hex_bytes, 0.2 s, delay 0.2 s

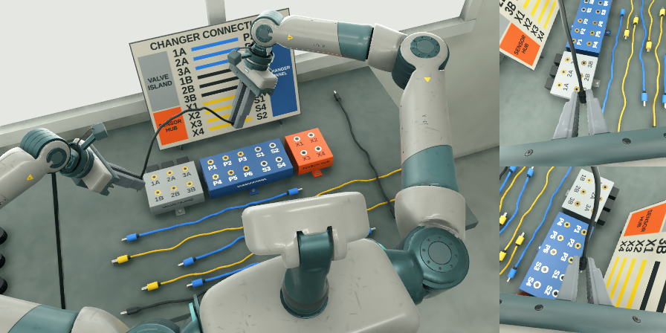R -68 912 842, -33 91 -25, -56 2 83, 13. L -299 901 647, 42 85 32, 63 -2 -78, 13. Base. Camera 1053, -3 80 60, 100 4 0

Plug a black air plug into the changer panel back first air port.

85F7CB9607B4A5A84AFFF8277FF9627FB9E481AFFF800800800
